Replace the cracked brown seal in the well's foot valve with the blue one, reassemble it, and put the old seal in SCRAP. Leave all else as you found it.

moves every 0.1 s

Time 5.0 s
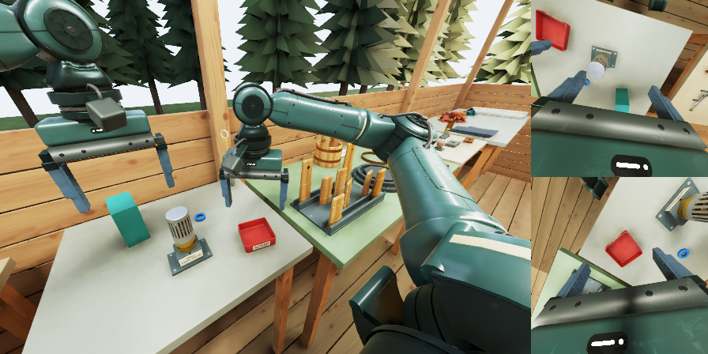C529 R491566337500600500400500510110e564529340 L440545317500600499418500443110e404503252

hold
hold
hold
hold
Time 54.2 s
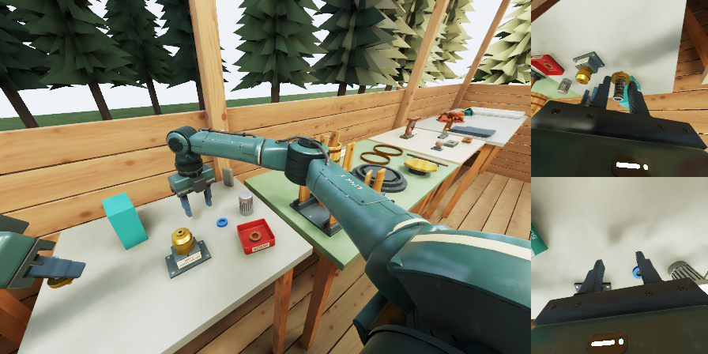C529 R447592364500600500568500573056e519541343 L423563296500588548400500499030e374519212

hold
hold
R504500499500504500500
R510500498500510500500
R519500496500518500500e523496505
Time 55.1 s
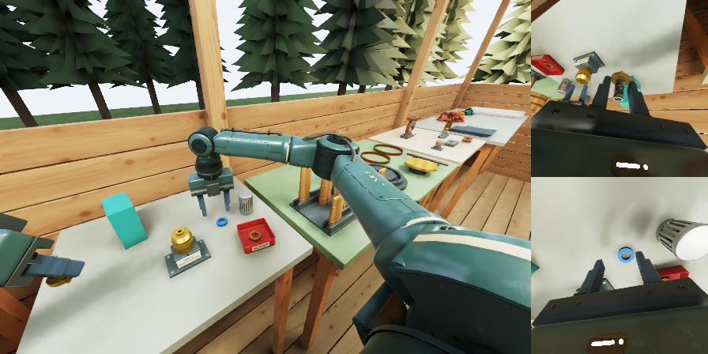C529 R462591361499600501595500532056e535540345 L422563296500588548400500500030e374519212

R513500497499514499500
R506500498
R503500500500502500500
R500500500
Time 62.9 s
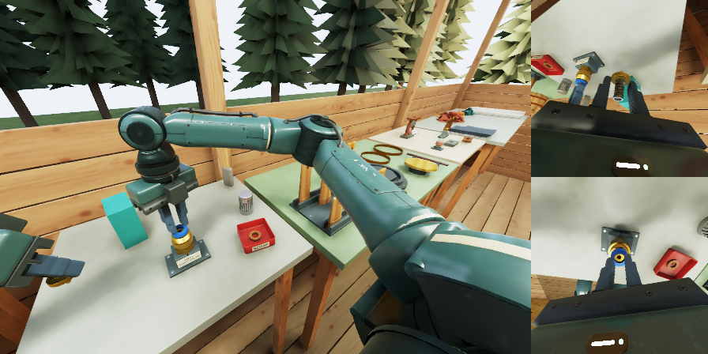C529 R449575329500600500555500583018e522530342 L423563296500588548400500499030e374519212

hold
hold
R500504500
R500507500
R500509500
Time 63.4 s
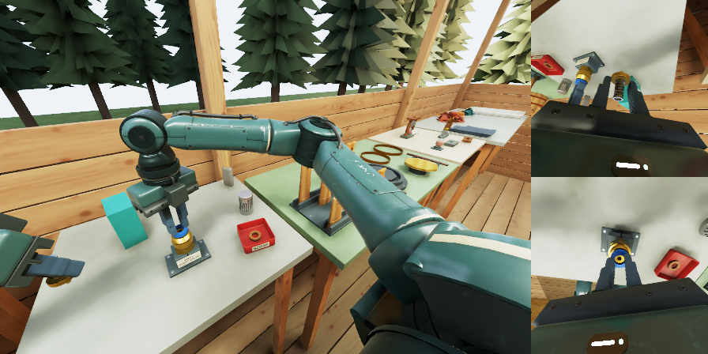C529 R449576329500600500555500584018e522530342 L423563296500588548400500499030e374519212

R500508500
R500509500e499501500
R500511501e500500500
Re501504501
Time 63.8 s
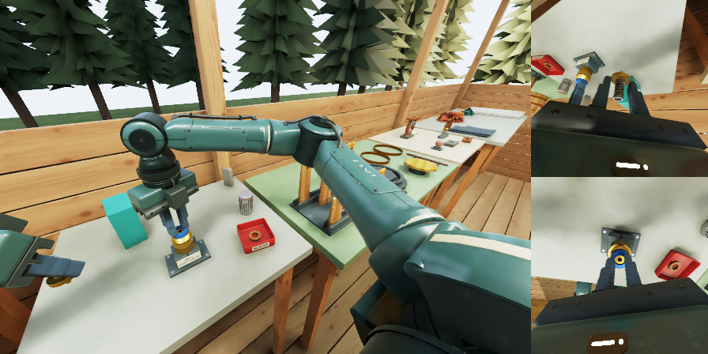C529 R448577329499600501555500584018e522530343 L422563296500588548400500499030e374519213

hold
hold
hold
R500514501
R500518501
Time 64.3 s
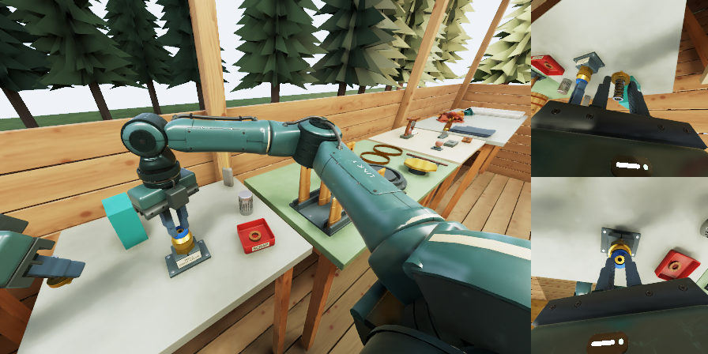C529 R448577329499600501555500584018e522531343 L422563296500588548400500499030e374519213

R500521501
R500524501
hold
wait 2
R500519501
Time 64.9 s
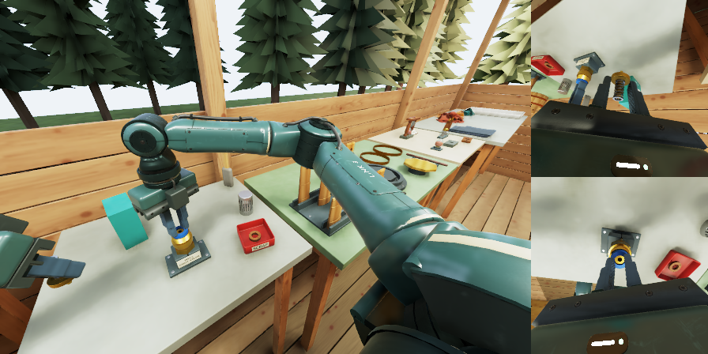C529 R448577330499600501555500584018e522531343 L422563296500588548400500499030e374519213

R500512501
R500502501
R501492501
R502483503 L503500504
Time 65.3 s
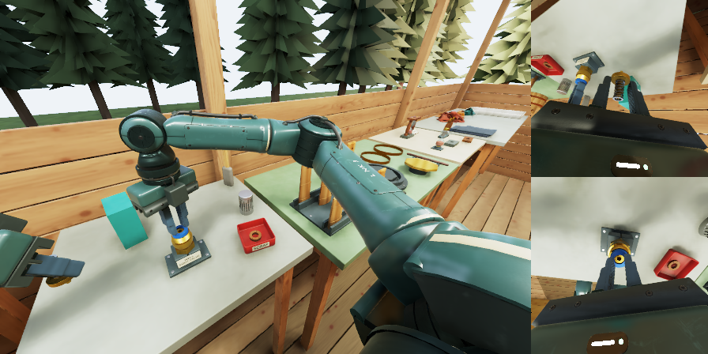C529 R449575329500600500555500583018e522530342 L423563296500588548400500499030e374519212

R505480507500501500540 L508500509
R512489516500503500540e514494502 L515501519
R520498527500504500540e522497504 L521502529
R528502538500506500540e531503506 L528503538
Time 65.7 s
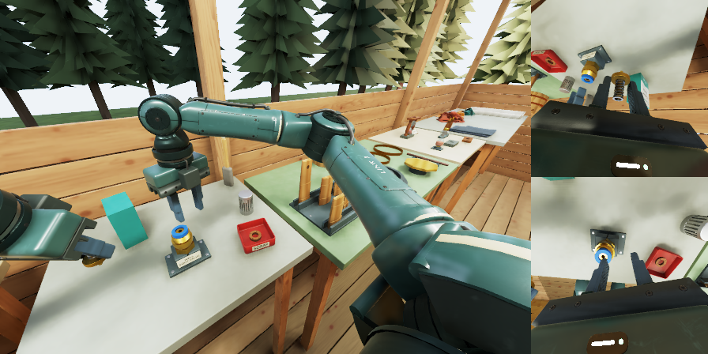C529 R455571338500600500559500581044e528528343 L430563305500588548400500499030e377517223

R533503545500508500536e534504505 L533503543
R535504548500508500500 L535503545
R536504548500508500500 L533503542
R535503548500508500500 L527503535e526497536
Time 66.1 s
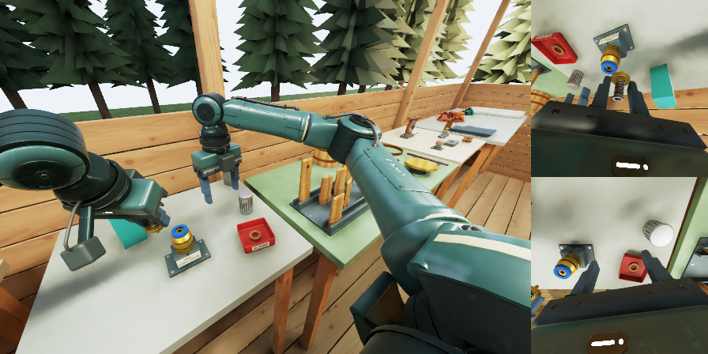C529 R469572356500600500567500574076e542530345 L442564322500588547400500499030e388514244

R533504545500507500500 L520504527
R526505536500506500500 L511507515
R519506526501505500500 L505510506
R511509515
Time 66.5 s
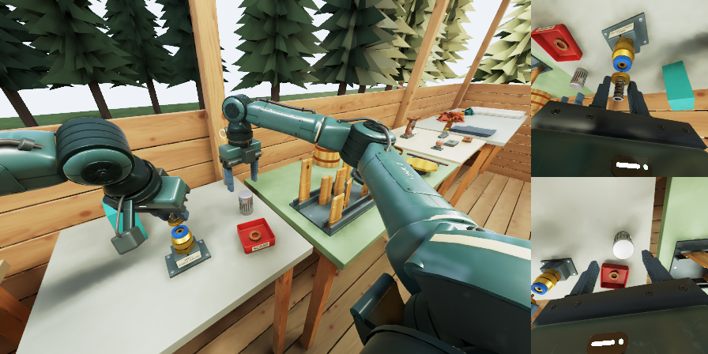C529 R481575373500600500574500567076e550533345 L448568330500588548400500499030e394515252

R505511507 L500502500
R501507502
R500502500
hold
hold
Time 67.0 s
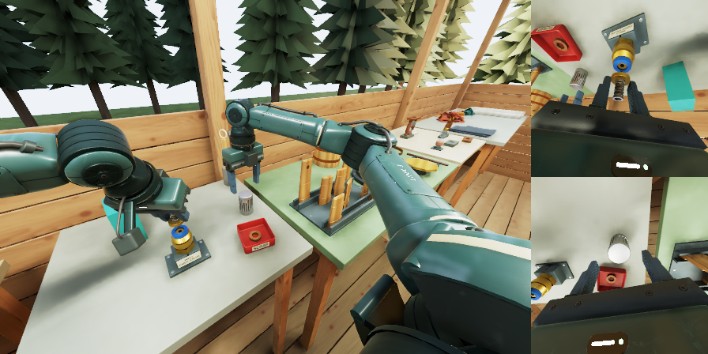C529 R482577374500600500574500567076e551534345 L448568330500588548400500499030e394516252

hold
R499506500 L500503500
R499513500 L500507500
R499520500e502504500 L500509500
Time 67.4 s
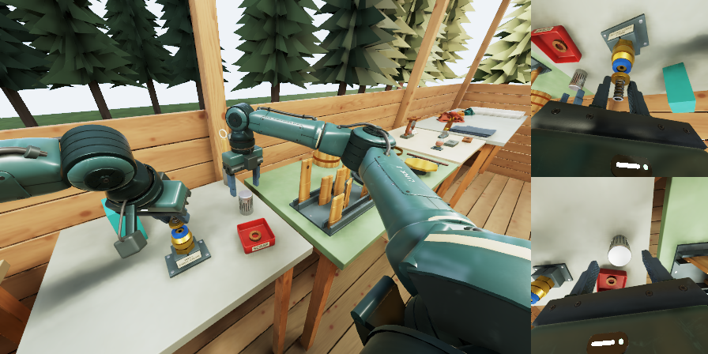C529 R482581373500600500574500567076e551535345 L448570330500588548400500499030e394516252

R499525500 L500508500
R499527500 L500506500
R500527500 L500506500
R500522501500501500500
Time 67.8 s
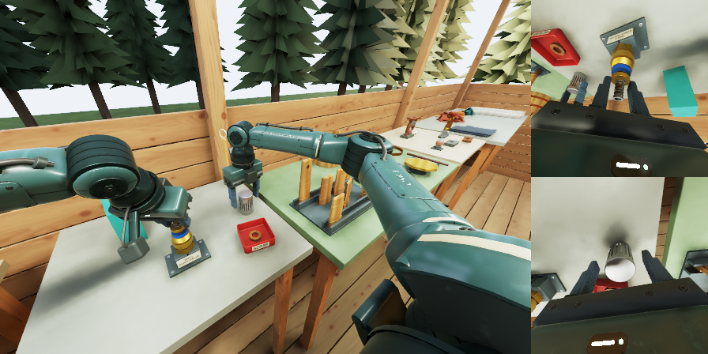C529 R482592374500600500574500567076e551539345 L448573330500588548400500499030e394518253

R500516500
R500508500
hold
hold
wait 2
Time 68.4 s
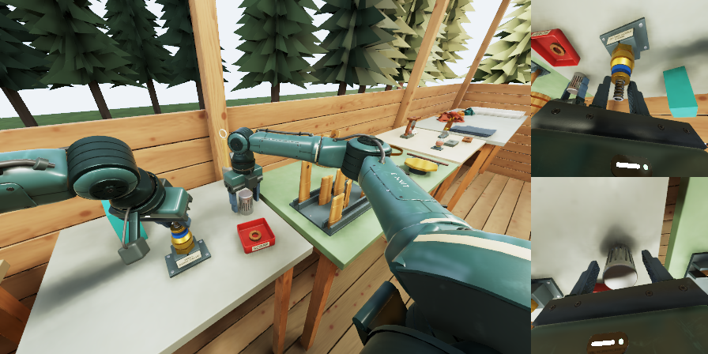C529 R482595374500600500575500567076e551541345 L448573330500588548400500499030e394518253

L500502500
L500503500
L500504500
L500504500
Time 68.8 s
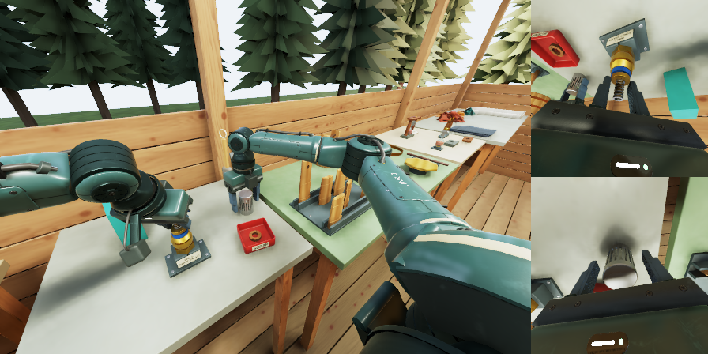C529 R482595374500600500575500567076e551541345 L448574330500588548400500499030e394518253

hold
hold
R500500500500500500460 L500501500500500500523
hold
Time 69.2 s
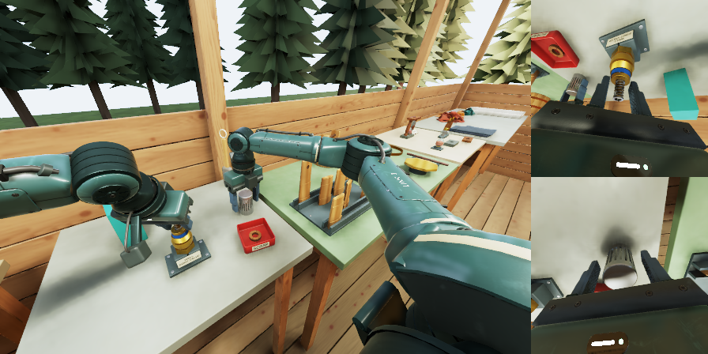C529 R482595374500600500575500567068e551541345 L448575330500588548400500499039e393519253

L500500500
hold
hold
hold
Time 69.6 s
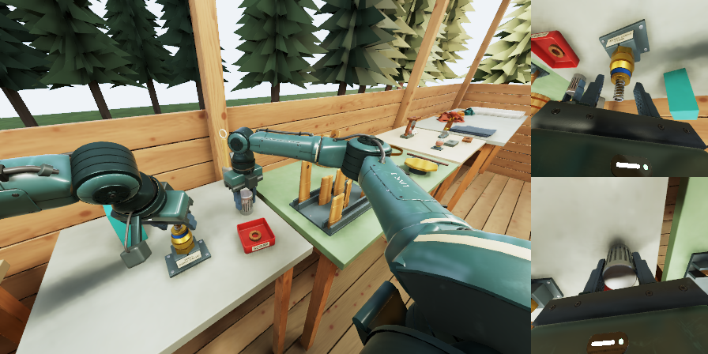C529 R482595374500600500575500567045e551541345 L448574330500588548400500499053e393519253

hold
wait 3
R500494500 L500495500
R500487500 L500490499
R499475499500499500500 L500485493
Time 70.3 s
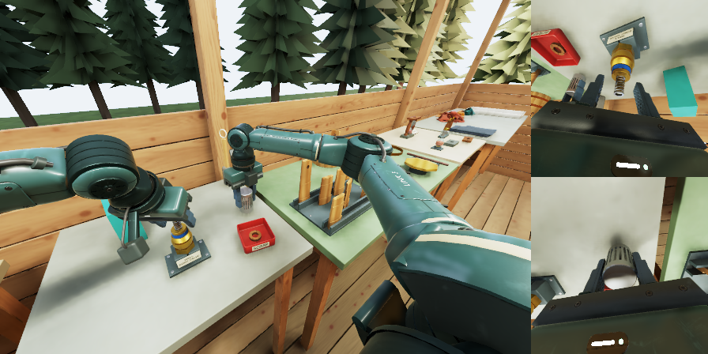C529 R482591374500600500575500567045e551540345 L448572329500588548400500499053e393518253

R497465496500498500500 L499483485
R491460488500494500500e494482499 L497482476e492486482
R485463478500489500500e490482499 L493485469
R477467467500483500500e484483499 L481490465
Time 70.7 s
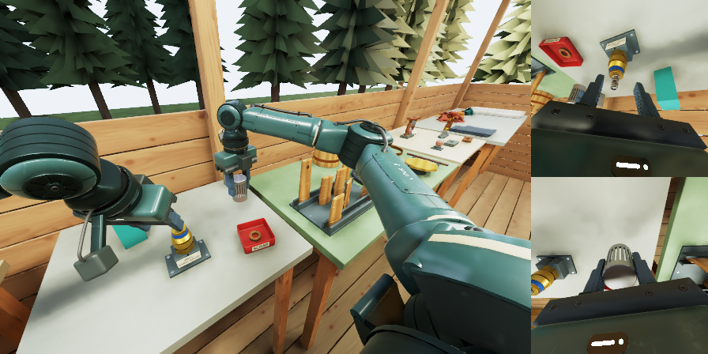C529 R478578369500600500568500573045e549533345 L447565320500588548400500499053e390513245

R471470460500480500500 L469495464
R468471457500478500500 L462497463
R470471458500479500500 L461497464
R474475463500482500500 L465498468
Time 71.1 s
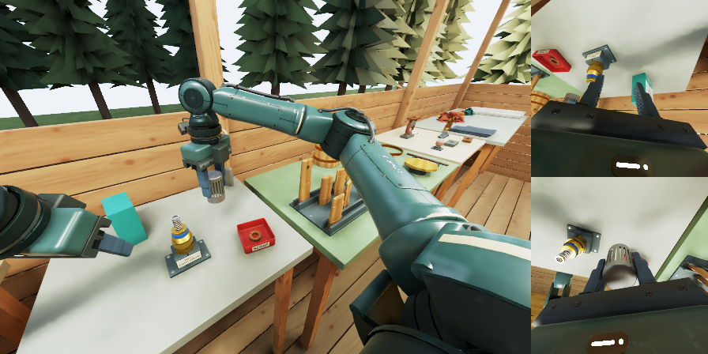C529 R464563349500600500540500592045e538527344 L430563303500588548400500499053e378516226

R478480470500485500500 L471499473e487508460
R485487480499489500500 L480500482
R491491488499494500500 L488499489
R497496495500498500500
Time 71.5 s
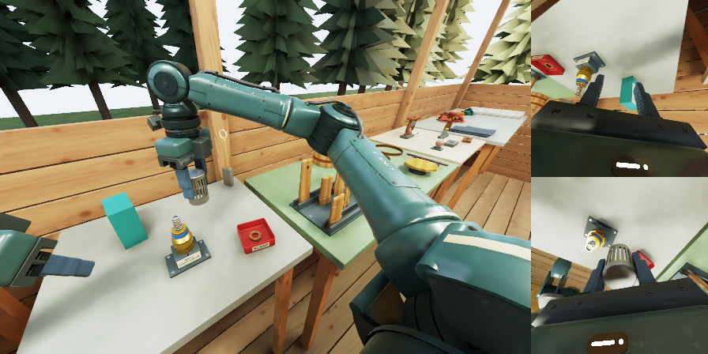C529 R458559341500600500527500596045e530524342 L423563296500588548400501500053e374519213

hold
L500500500
hold
R499499500500499500500
R497499496500498500500e497495498
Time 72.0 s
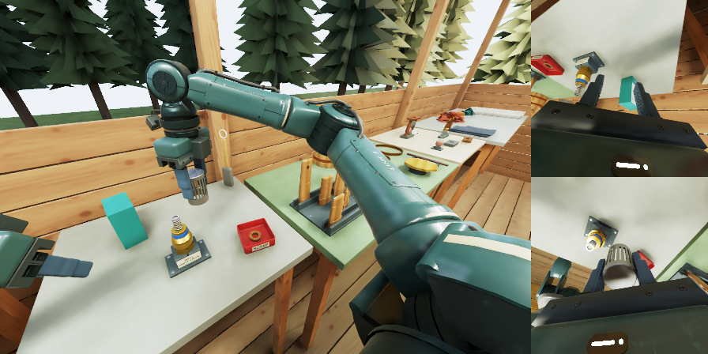C529 R458558341500600500527500596045e530524342 L422563296500588548400500499053e374519212

R493500490500495500500
R486500481500491500500
R481500475500488500500
R482503476500489500500
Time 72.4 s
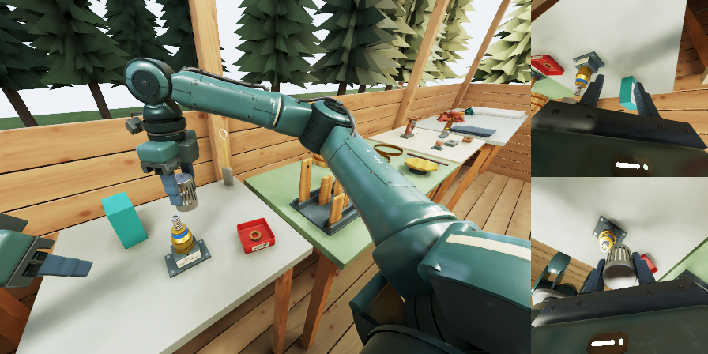C529 R452558334500600500514500599045e525523341 L422563296500588548400500499053e374519212

R487508482500492500500
R493516490
R498521497
R500521500
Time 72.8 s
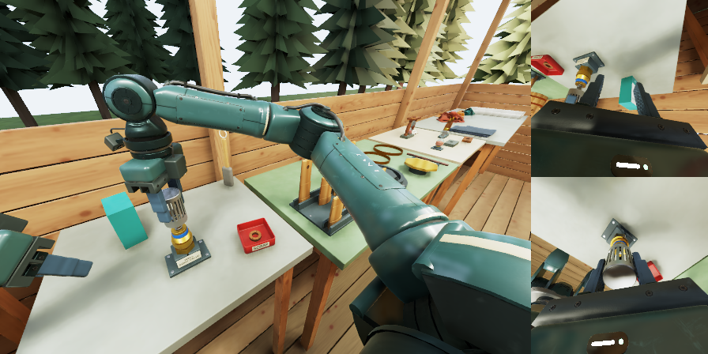C529 R448563329500600500507500600045e521526341 L423563296500588548400500499053e374519213

R501518501e503505502
R500515500500499500500
R500512500
R500509500
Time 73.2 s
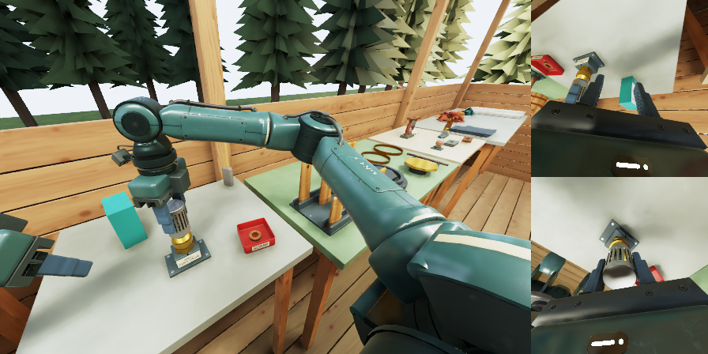C529 R449572329500600500506500600045e522528342 L423563296500588548400500499053e374519212

R500504500
R499502500
R499502501
R499502500
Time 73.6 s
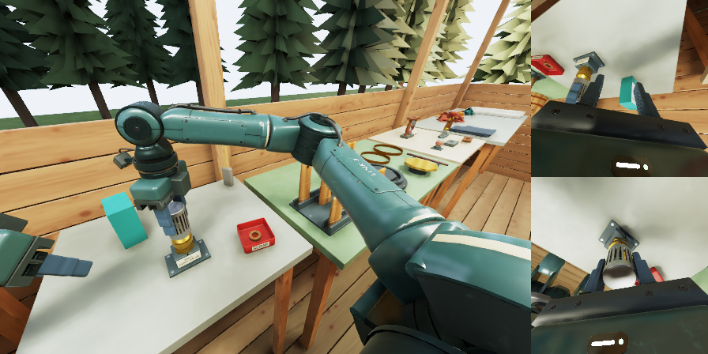C529 R448573329500600500506500600045e522529342 L422563296500588548400500499053e374519213

R499502499
hold
R500502498
R501502499
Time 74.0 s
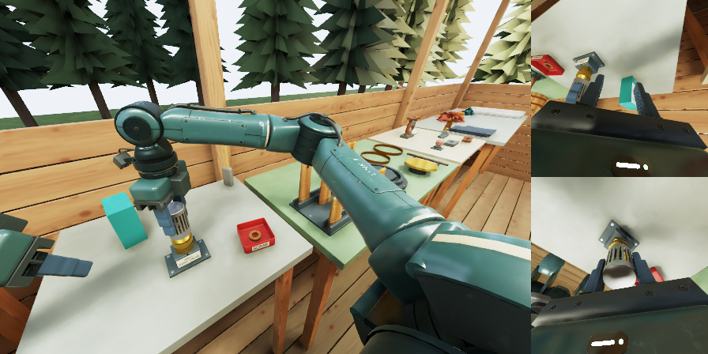C529 R448573329500600501507499600045e522529342 L422563296500588548400500499053e374519213

R501503499499500500500
R501503500
hold
R501503501
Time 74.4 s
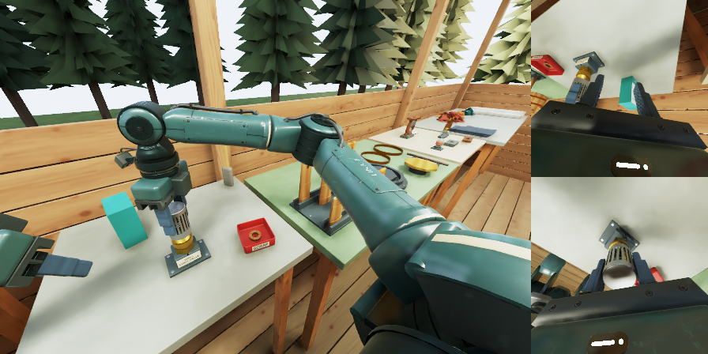C529 R449573329499600500507500600045e522529342 L422563296500588548400500499053e374519213

R500503501
R499503501
hold
R499503500
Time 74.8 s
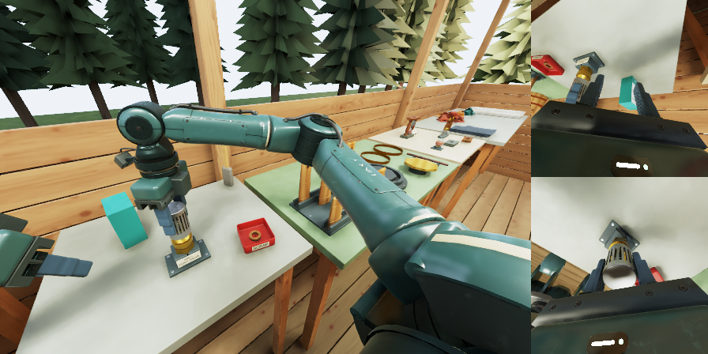C529 R448573329500600499507501600045e522529342 L422563296500588548400500499053e374519213

R500504500
R500506500
R500508500
R500509500
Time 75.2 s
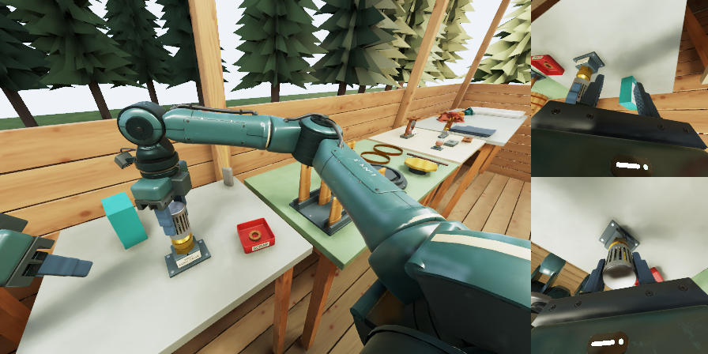C529 R448573329499600500507500600045e522529342 L422563296500588548400500499053e374519213

R500511500
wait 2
R500509500
R500507500
R500505500
R500503499
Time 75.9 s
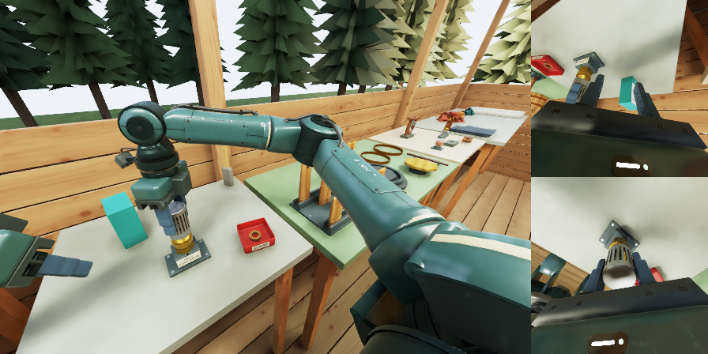C529 R448573329499600499507501600045e522529342 L422563296500588548400500499053e374519213

R501503499
R502503498
R501503498
R499503498
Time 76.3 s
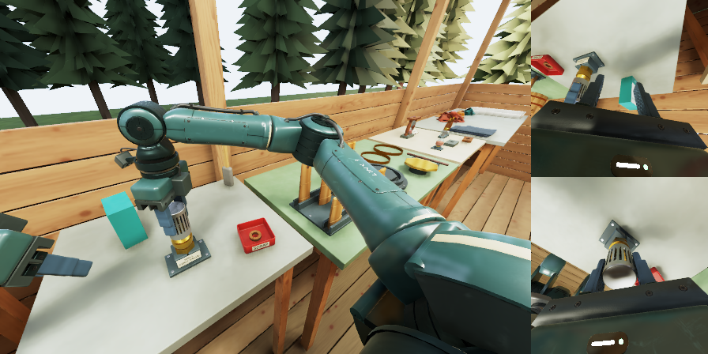C529 R449573329499600500507500600045e523529342 L422563296500588548400500499053e374519212

R498503499
hold
R498503501
R498503502
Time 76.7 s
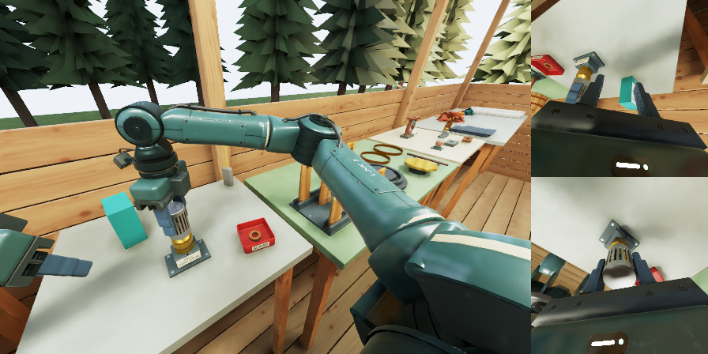C529 R448573329500600500507500600045e522530342 L422563296500588548400500499053e374519213

R500502502
R502500502
hold
R503500500
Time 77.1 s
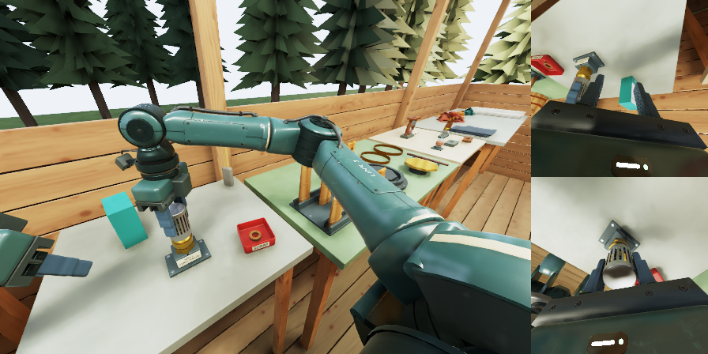C529 R449574329500600499507501600045e522530342 L423563296500588548400500499053e374519213

R502500499
hold
hold
R500500500
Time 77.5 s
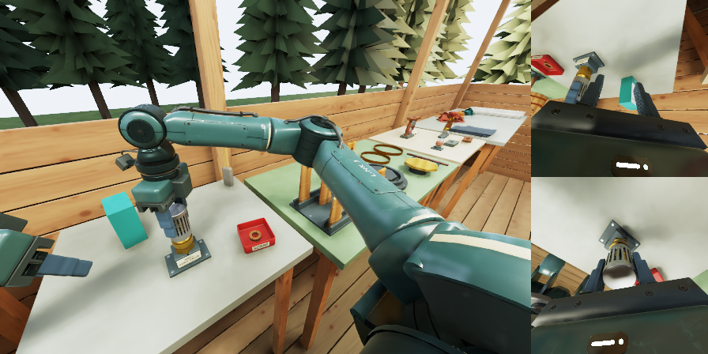C529 R449574329499600500507500600045e523530342 L423563296500588548400500499053e374519212

R500501500
R500503500
R500503500
R501503501
hold
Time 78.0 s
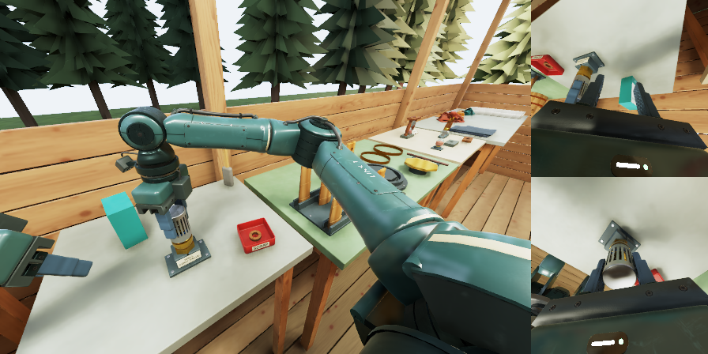C529 R448575329499600500507500600045e522531342 L422563296500588548400500499053e374519213

hold
R501502501500523499500e499496499
R501501500500547499500
R501501500500557499500
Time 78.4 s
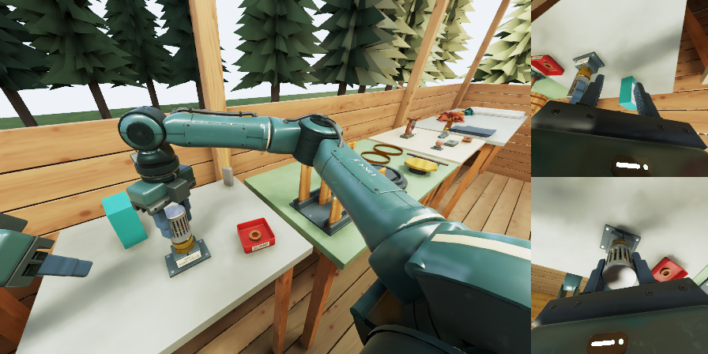C529 R448575329499600500548500587045e522529342 L423563296500588548400500499053e374519213

R501501500500556499500e500494499
R501501500499556499500
R500501500499557499500e501494499
R500501500499557499500
